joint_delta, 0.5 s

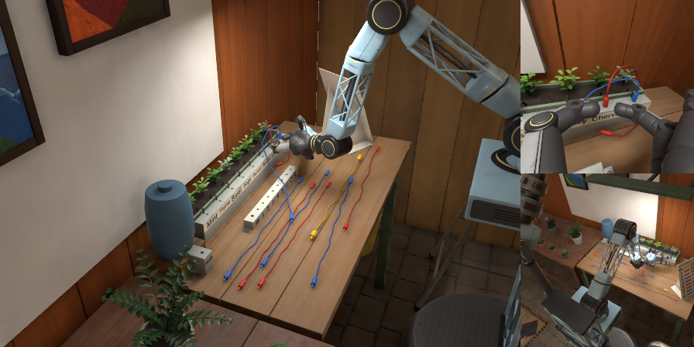R joints -1 50 1 118 23 -64 81, 855 -81 921, 90 -34 -26, -33 -94 6, 21, tips 0 -24 158, 30 124 157, 0 21 160, -30 124 157. Torso joints 509. Base. Camera 168 1403 1750, 40 -76 -51, -90 -44 -3

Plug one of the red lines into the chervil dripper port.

R530406463458513901347499t500501500i500500500m500500500r500501500 B500500500
